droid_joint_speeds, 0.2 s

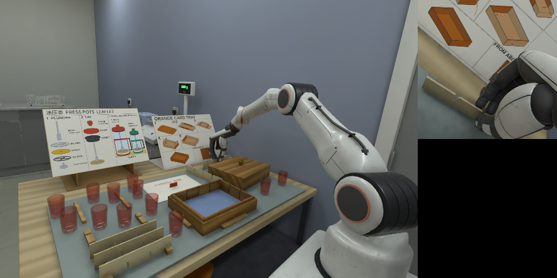R joints 28 52 58 18 49 -65, 811 -295 902, 0 0 -100, 99 10 0, 8, tips 21 52 177, 33 82 178, 9 81 178, -14 57 94, -30 55 85. Torso joints 490. Base. Camera 3 530 1278, 71 -66 -23, -67 -74 6

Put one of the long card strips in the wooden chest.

[0.00, 0.03, 0.00, 0.03, -0.03, -0.01, 1.00, 0.000, 0.017, 0.000, 0.000, -0.015, 0.001, 0.000, -0.014, 0.001, 0.000, 0.000, 0.000, 0.000, 0.000, 0.000, 0.000, 0.000, 0.000, 0.00]
